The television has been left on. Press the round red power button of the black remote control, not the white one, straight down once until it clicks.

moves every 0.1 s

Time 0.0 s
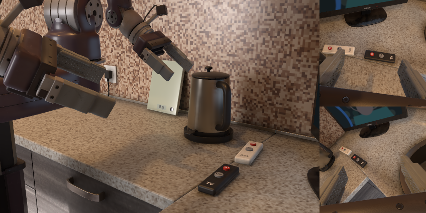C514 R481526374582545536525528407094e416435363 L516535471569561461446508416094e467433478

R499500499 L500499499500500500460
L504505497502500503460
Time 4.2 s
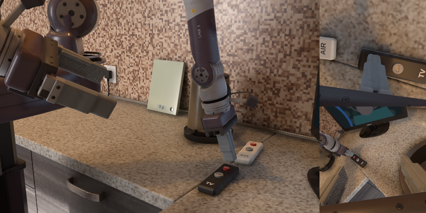C514 R482526374582545536525528407094e415435363 L548586452529596494447511416000e510465455

L486461502500500500540
L480460503500501500540
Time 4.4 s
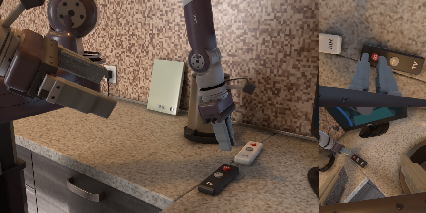C514 R482526374582545536525528407094e415435363 L546577453529595494447511416031e507457455

L477463504500501501540
L477468505500500501540
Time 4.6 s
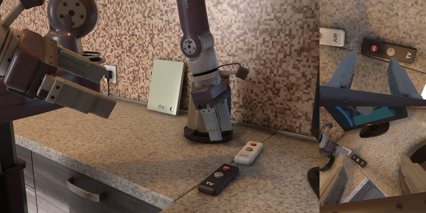C514 R482526374582545536525528407094e415435363 L541569454529595494446511417070e502449455

L481476504500500501524
L486484502
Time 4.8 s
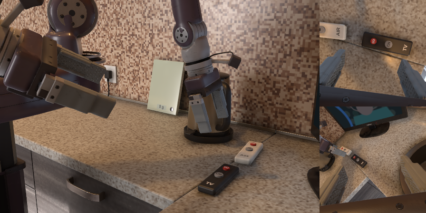C514 R482526374582545536525528407094e415435363 L537564455529596494446511416094e498443456

L492492501
hold
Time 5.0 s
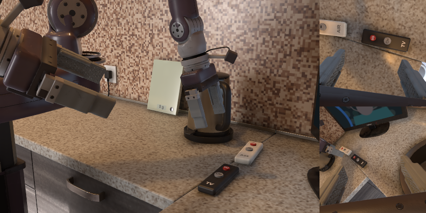C514 R482526374582545536525528407094e415435363 L535562455529596494446511417094e496441456

hold
hold
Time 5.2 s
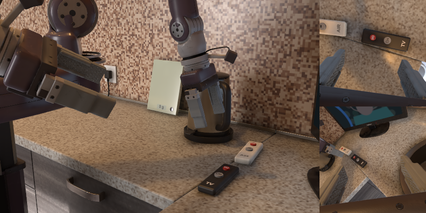C514 R482526374582545536525528407094e415435363 L535562455528596494446511417094e497441456

hold
hold
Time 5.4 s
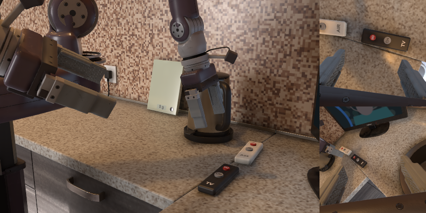C514 R482526374582545536525528407094e415435363 L535562455528596494446511417094e497441456

hold
hold
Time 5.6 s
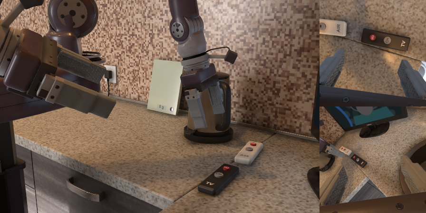C514 R482526374582545536525528407094e415435363 L535562455528596494446511417094e497441456

hold
hold
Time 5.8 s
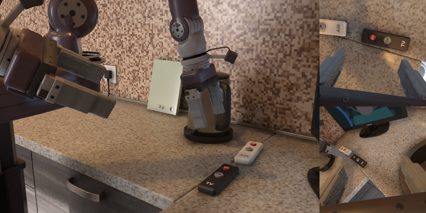C514 R482526374582545536525528407094e415435363 L535562455528596494446511417094e497441456

hold
hold
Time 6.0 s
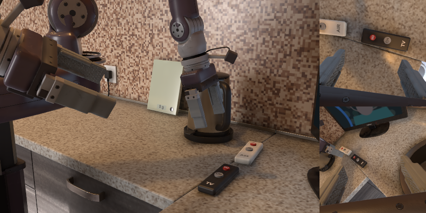C514 R482526374582545536525528407094e415435363 L535562455528596494446511417094e497441456

done
